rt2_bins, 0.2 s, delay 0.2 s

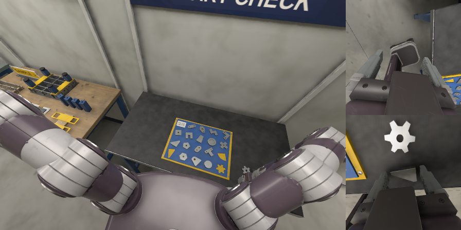R 223 -394 24, 1 -1 -100, -7 -100 1, 76. L 168 460 195, 0 0 -100, 84 -54 0, 94. Base. Camera 14 9 885, 59 8 -80, 13 -99 0

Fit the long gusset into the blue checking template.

0 128 128 128 128 128 128 49 128 128 128 128 128 128 0 128 128 128
